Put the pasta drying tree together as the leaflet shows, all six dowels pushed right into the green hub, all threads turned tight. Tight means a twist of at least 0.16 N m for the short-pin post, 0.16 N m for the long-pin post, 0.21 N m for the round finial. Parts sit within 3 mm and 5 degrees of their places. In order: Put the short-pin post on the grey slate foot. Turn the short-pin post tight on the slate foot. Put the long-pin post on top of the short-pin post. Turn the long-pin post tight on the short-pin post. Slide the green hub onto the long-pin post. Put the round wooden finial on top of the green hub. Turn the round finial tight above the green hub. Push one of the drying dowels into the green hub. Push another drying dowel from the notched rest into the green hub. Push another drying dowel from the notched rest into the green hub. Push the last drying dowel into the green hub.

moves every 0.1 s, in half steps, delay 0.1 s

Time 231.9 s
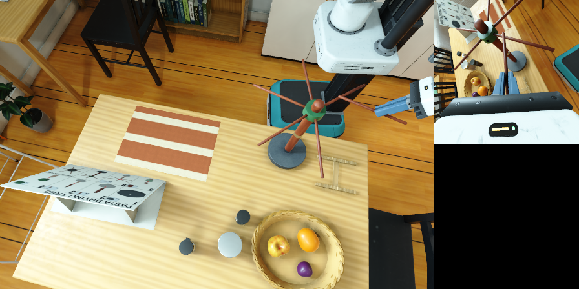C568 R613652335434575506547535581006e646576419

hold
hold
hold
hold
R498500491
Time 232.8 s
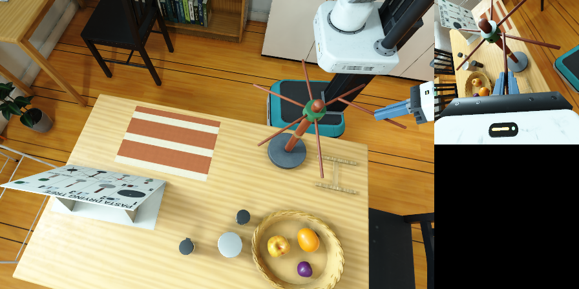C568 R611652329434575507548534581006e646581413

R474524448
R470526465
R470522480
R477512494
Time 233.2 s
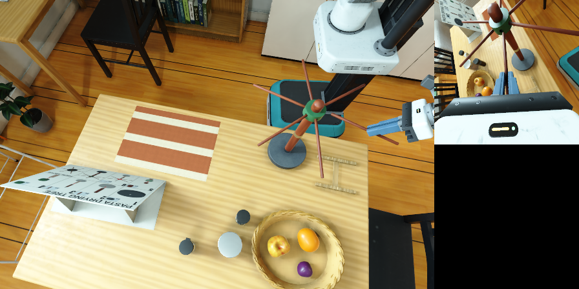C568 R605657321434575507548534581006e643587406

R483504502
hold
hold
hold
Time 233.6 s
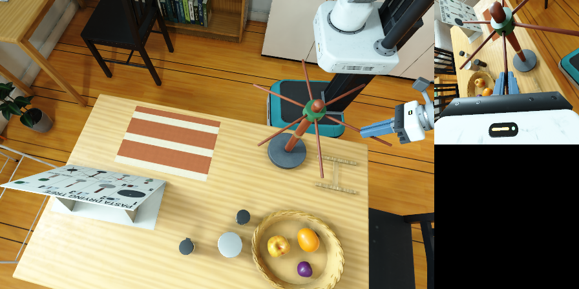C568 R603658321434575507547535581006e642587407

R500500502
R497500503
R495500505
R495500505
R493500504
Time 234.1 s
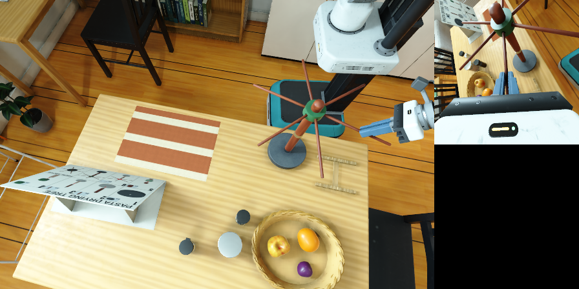C568 R602658322434575507547535581006e642586407

R493500504
R490500506
R490498506
R490498506
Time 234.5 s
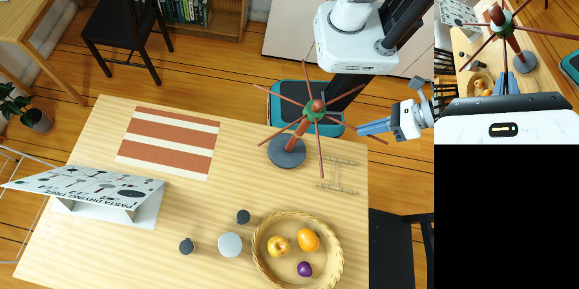C568 R601658323434575506547535581006e641585408

R490498506
R490500506
R492500506
R493500504
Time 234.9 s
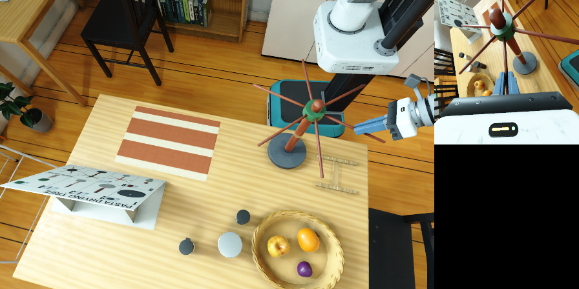C568 R599658324434575507547535581006e641585409

R495498503
R495498503
hold
R495500503
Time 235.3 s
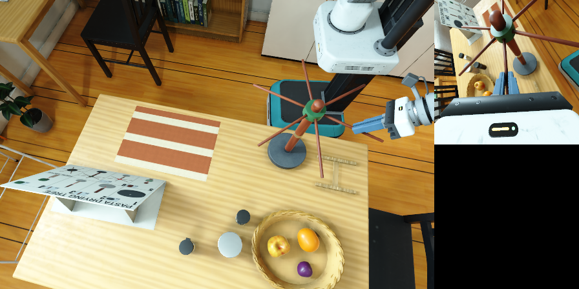C568 R598658325434575506547535581006e640584409

R495500503
R495500503
R500500500
hold
hold
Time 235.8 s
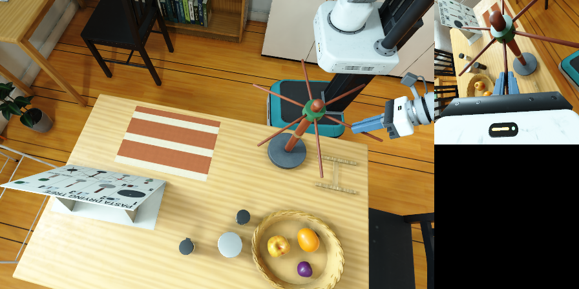C568 R598658325434575506547535581006e640584409

hold
hold
hold
R500500502500500500515
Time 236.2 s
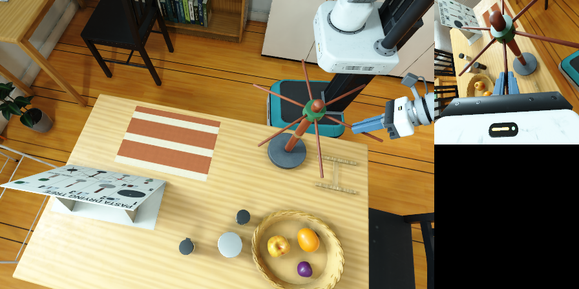C568 R598658325434575507547535581006e640584409

hold
hold
hold
hold
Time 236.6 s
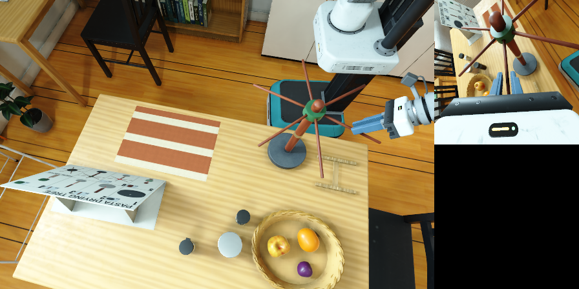C568 R598658325434575507547535581021e640584409

hold
hold
hold
R500488500
R500476498
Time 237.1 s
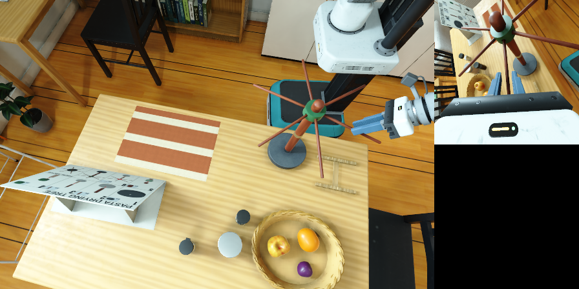C568 R598657325434575507547535581021e640584409

R502454499500498500500
R506442500501492496540
R515452500502480492540
R521476497503470488540
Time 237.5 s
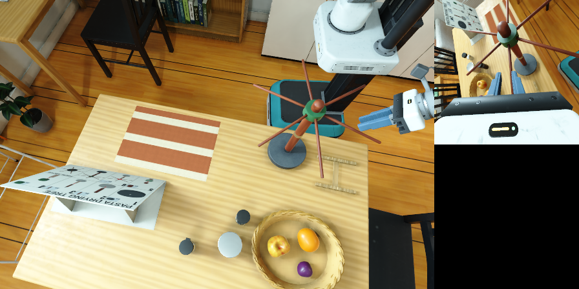C568 R599648325436576503543533584028e640581413

R528498495505464487540
R532506496503462486532
R535508501503460488500
R535508501501460488500
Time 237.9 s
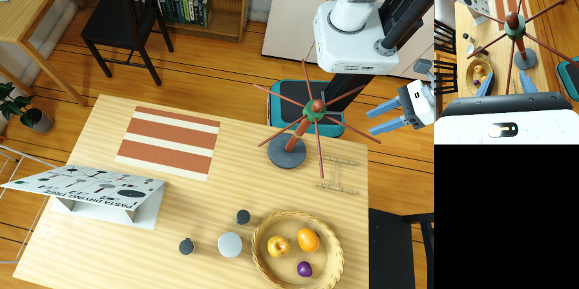C568 R605648324443582489522528593064e641576420

R537508501501460490500
R537508501501460490500
R540506504498460491500
R540504506496460491500
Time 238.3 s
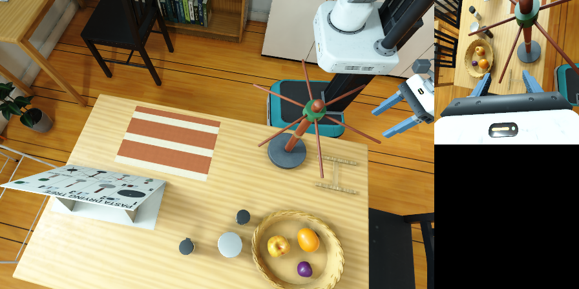C568 R613650324454585475497527596069e642571427

R541502508496460493500
R543500509497460495500
R545500511497458497500
R546498514496458499500
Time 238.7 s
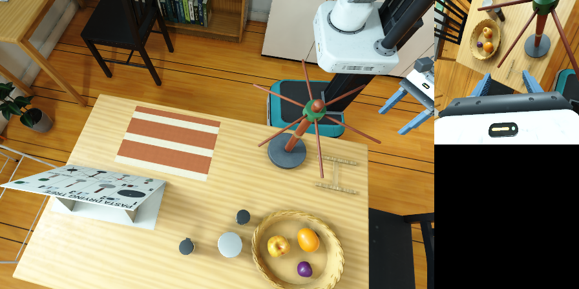C568 R622650326466585461472530591069e643567435

R545496518496460499500
R547494518496460501500
R547494520497460503500
R546494524497460505500
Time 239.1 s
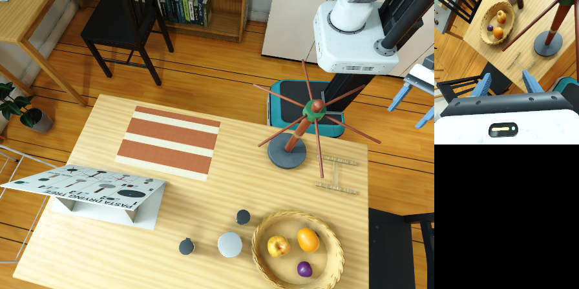C568 R631649329477584451447532579069e643564444

R545492526499460506500
R543492525498460508500
R543492527499460510500
R542494529499460512500
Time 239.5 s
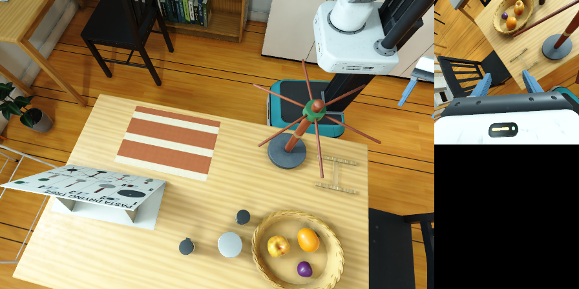C568 R640648334487582444426529560069e644561452

R542494529499460512500
R542494529501460513500
R542492531501462513500
R541494533501462513500
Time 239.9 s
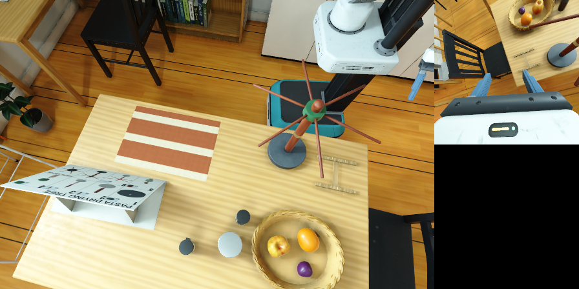C568 R648646340495581442410521538069e644560459

R539496533500462515500
R539496533500462515500
R539496533502462515500
R537496532502462515500
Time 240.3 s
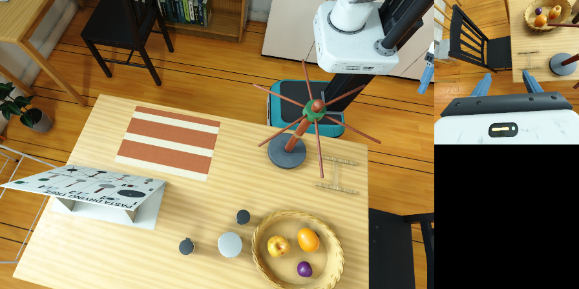C568 R656646347502581442402511513069e645559465

R535496532503464513500
R530498528501468511500
R527496523502474509500
R520498519502478509500
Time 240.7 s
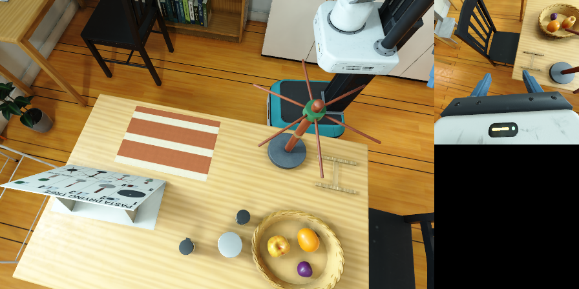C568 R663645352508582444400503491069e644559469

R513500514500484506500
R508500508
R505498503500496500500
R502498500
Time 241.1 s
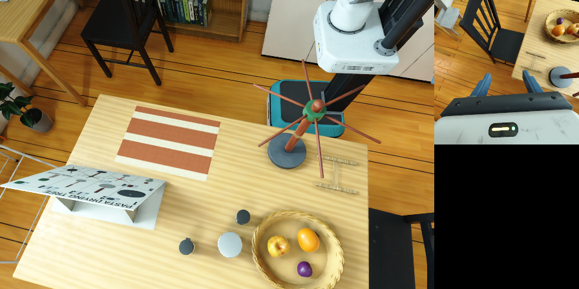C568 R665645354510583445401500483069e644558470

hold
hold
hold
hold
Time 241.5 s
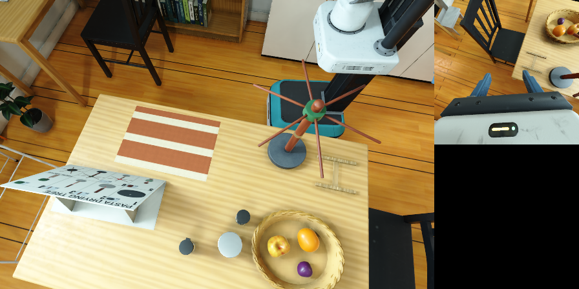C568 R665645354510583445402500483069e644558470

R500500500
hold
hold
hold
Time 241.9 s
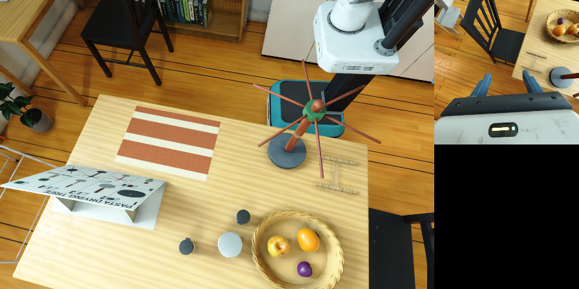C568 R665645354510583445401500483069e644558470

hold
hold
hold
hold
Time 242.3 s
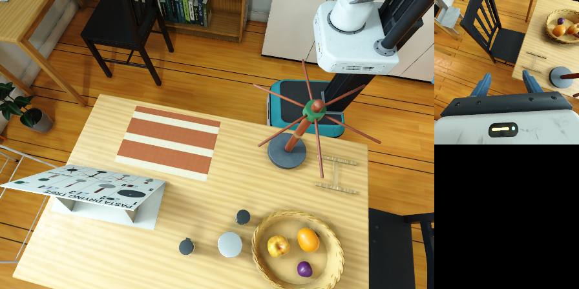C568 R665645354510583445401500483069e644558470

done
